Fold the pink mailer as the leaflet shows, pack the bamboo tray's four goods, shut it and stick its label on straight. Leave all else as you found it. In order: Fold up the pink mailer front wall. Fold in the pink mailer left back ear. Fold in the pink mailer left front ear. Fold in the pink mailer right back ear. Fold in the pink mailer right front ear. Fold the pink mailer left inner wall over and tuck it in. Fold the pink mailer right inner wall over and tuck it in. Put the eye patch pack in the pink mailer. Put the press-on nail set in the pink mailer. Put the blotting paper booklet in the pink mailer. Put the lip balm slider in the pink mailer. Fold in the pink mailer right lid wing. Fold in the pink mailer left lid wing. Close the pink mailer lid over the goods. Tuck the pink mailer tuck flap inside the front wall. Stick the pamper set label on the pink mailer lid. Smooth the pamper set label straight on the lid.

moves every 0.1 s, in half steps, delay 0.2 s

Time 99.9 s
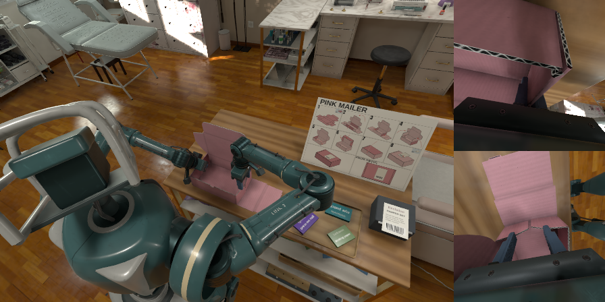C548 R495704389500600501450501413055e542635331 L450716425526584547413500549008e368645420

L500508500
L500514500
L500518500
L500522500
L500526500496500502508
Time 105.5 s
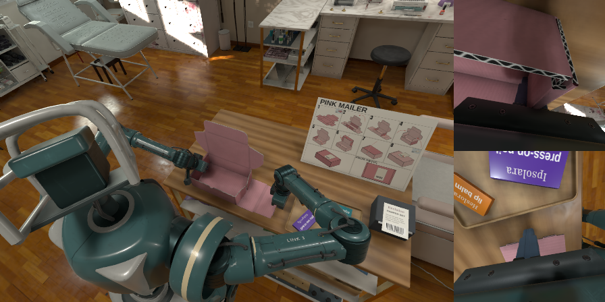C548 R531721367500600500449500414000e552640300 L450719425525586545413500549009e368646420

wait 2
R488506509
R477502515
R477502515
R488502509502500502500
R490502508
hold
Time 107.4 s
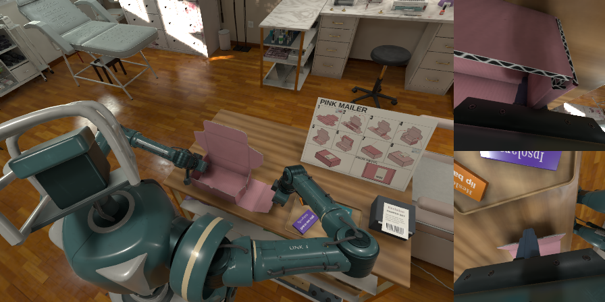C548 R526715370474595514449499414000e553640292 L449719425525586545413500549009e368646420

R452486534513512531500
R452478532489522514500
R453476530470538509500e505480530
R459476526459554512500
R479474515453564512500
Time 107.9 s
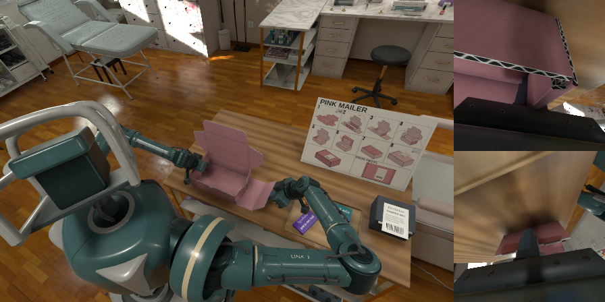C548 R515711376447578532440491421000e552642290 L449719425525586545413500549009e368647420

R479474515453566512500
R479472517455568510500 L504514498502500496500
R477474517458568508500
R479474519458568504500e498470542
R477472519458570502500e496468548
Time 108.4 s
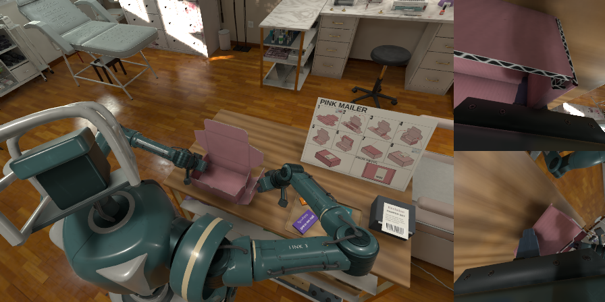C548 R509704380456586526411461477000e553637297 L449719425525586545412500548009e368647420

R477472519460572498500e494464552 Le500510498
R477474517464566496515
R483478513478542497500
R490486508492516498529
R496492504
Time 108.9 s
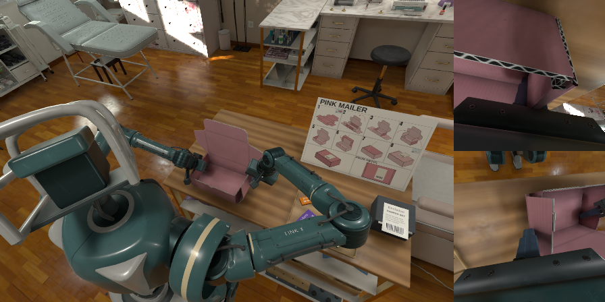C548 R503698384469593518416464540000e551630307 L449719425525586545412500548009e368647420

R498494504500500502526
R496496506
R494498506500500500526
R490502508
R486506509
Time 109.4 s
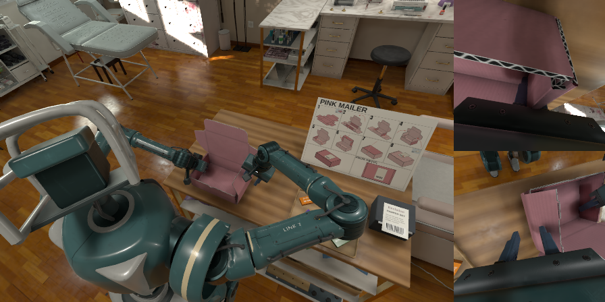C548 R501695385470594517419466548044e550628310 L450719425525586545413500549009e368646420

R473522517
R461538524500500500496
R459548526
R467552523502502496494
R487546521513506483500e486500533
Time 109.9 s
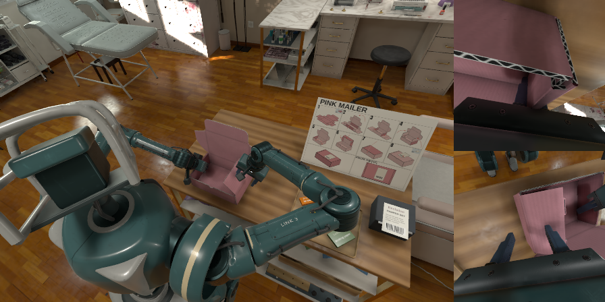C548 R494700389471594517419466548058e548631319 L450719425525586545413500549009e368646420

R507540518523510469490
R519530517530512461500
R519526515528512461500
R514516511517508475500
L502514500
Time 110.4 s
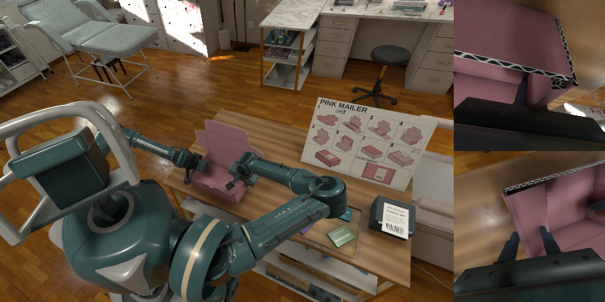C548 R493709393491594533416475549044e545630324 L450719425525586545413500549009e368647420

hold
hold
R506510506501502486496
R508518510503502472489
R508522510504502466500
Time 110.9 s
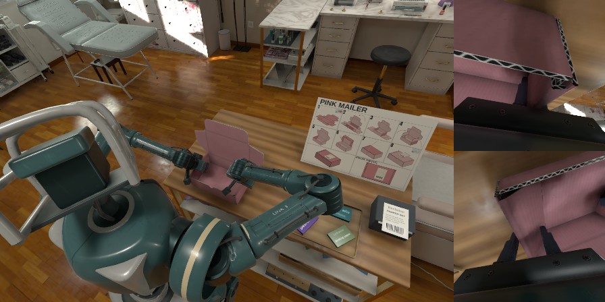C548 R494711395503591541416480550044e544632328 L450719425525586545413500549009e368647420

R508522508503500468490
R512518507505500476490
R510512504506500490490
R514512501504500496490
R516512499502500496490e502500498
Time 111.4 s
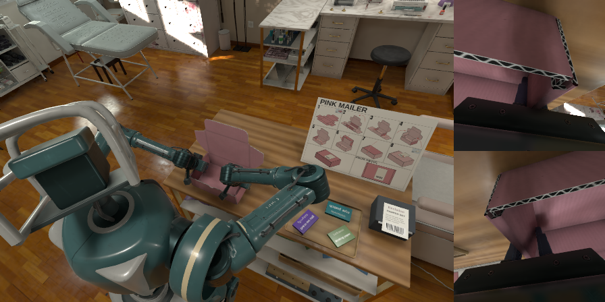C548 R496714396526586544414500551025e539634335 L450719425525586545413500549009e368647420

R514514499498502496490
R512514501496502496490
R510514500496502496491
R508514502496500496493
R506514504496500498494
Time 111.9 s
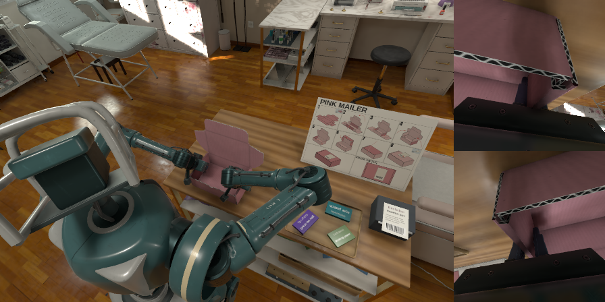C548 R498714395526585547414498551012e540633334 L450719425525586545413500548009e368647420

R504512504496500498495
hold
hold
R504520504498500500508
R504526504
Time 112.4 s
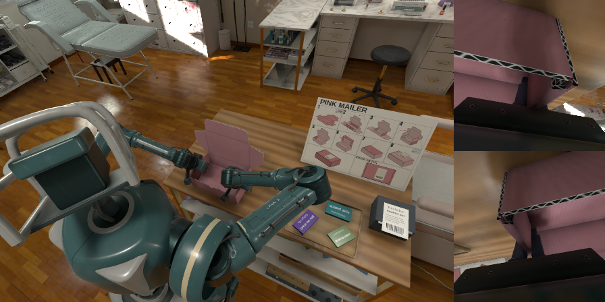C548 R498714395527585546414500551009e540633335 L450719425525586545412500548009e368647420

R504532504
R502530504
R502530502
R500528502
R502526502
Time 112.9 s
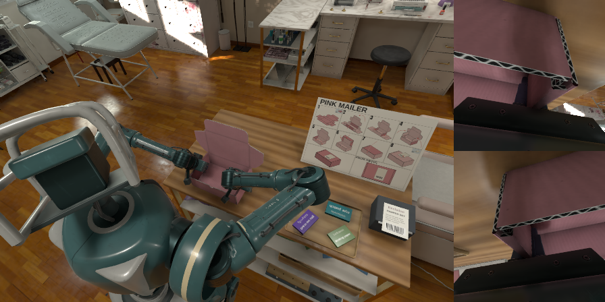C548 R498717395528584546414501551010e539635335 L450719425525586545413500548009e368647420

hold
R502522502
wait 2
R502506502500500500490 L502500500
R502490506 L502490504
R507488522502498500500e498486504 L505486518504498498500e500488502
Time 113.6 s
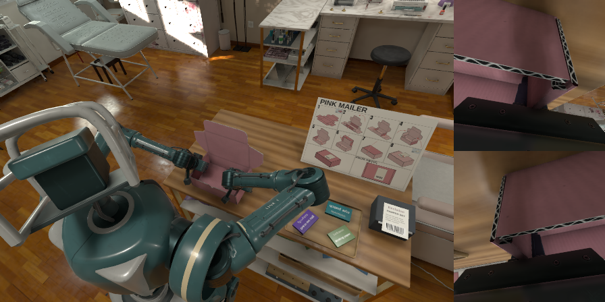C548 R498718395527585545414500550009e539636335 L450719425525586545413500548009e368647420

R512490541500496500500 L509488530502496498500e506484502
R516498549498494500500 L510498539502494500500
R516502549498494500500 L510500537500494500500
R509502530 L507500522
hold
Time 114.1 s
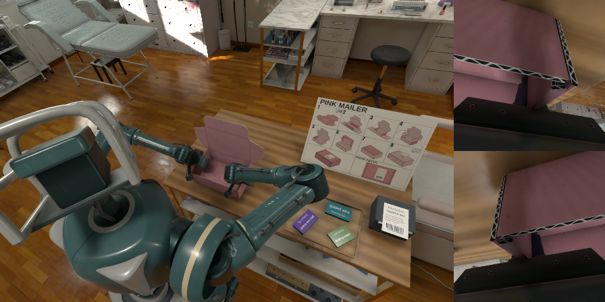C548 R501716404525585547412500547009e538633337 L451717432524585547411500545009e369645420

hold
hold
hold
B500496500
B500490500
B501483499
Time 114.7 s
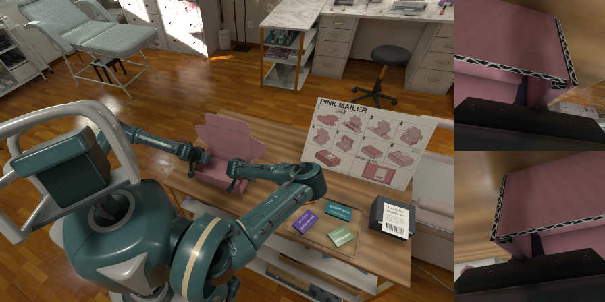C548 R502716406525585547411500546009e538633337 L452717434523585547410500544009e370645420

B501476498
B501471498
B501468499
L502498498 B501467498
B501466498
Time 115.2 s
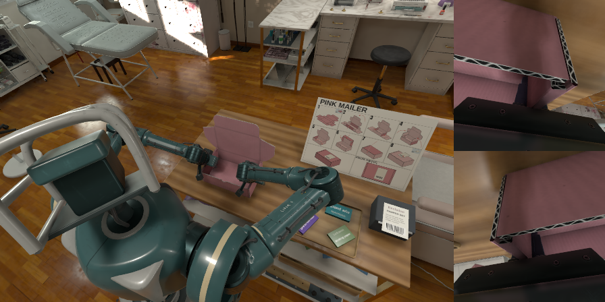C548 R514716400525585547411500546009e550633331 L464717428523585547410500545009e382645415

R500500500 B501468498
B501471499
B501476499
B501482499
B501489499
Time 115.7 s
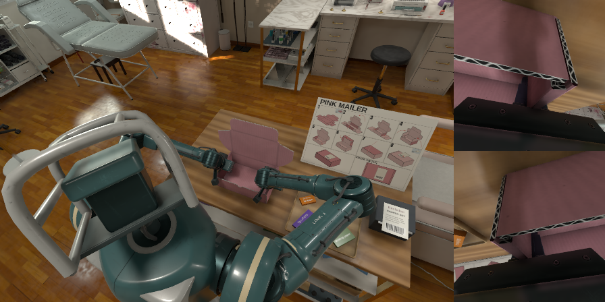C548 R529716393525585547412500547009e563633324 L479717421523585547411500545009e395645409

hold
hold
R498500500500500500500 L498500500500500500500 B500500500
R500506500 L500506500
R502512500500500500517 L502510500500500500517
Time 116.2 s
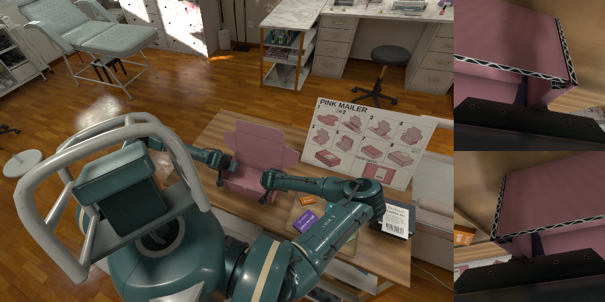C548 R532716392525585547412500547009e568633322 L483717419524585546411500545009e401645407

L500510500
hold
hold
R500498498496500502500 L496498498496500502500
R496472490477502511500e508490490 L490472490477500513500
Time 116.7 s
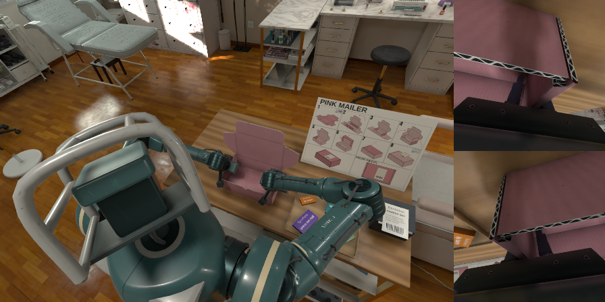C548 R533717391525585547412500547026e567634322 L483718419524585546411500545026e401645407

R493438480457502522500e509468486 L485440479459500524500e502470504
R489422473447500530500 L481422471449500530500e512448505
R489420473447500532510e498470500 L477422469447504530500e516446503
R509430468459500526500e507474486 L479420483459518524500
R540446462471500517521 L474430495473536517505
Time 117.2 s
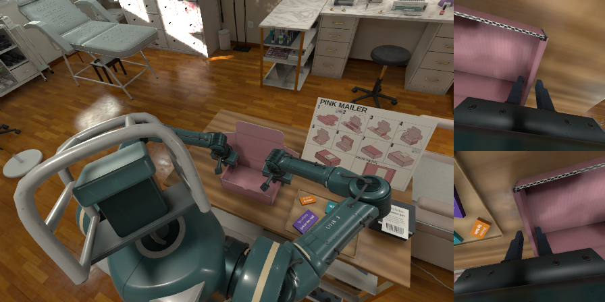C548 R531703386508599513412501548028e568627320 L479704413507599513411500546026e402635408

R568458457486500507500 L469434511488550509500
R584470454496500502520 L465440522498558504500
R592482452 L459446528500562502500
R592490454500502500521e527496429 L457452530500564502506
R592502454e521500437 L454460534500564502500
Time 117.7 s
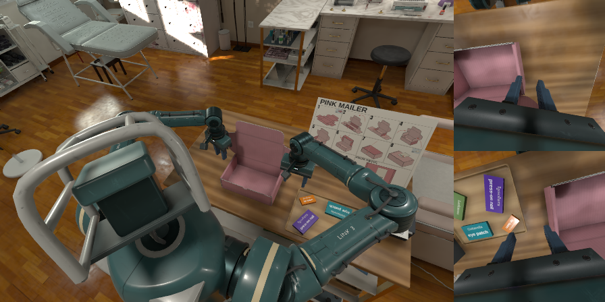C548 R549693375500600500412500548065e576624306 L471686416501600500441500581031e396628407

R590514454498502500520 L452464536500564502500e458482492
R590524454 L450470536500562502500
R588534454500500498519 L450476536500562502508
R588538454500502498500 L448486538500564500500
R582536458 L446494540500564500500
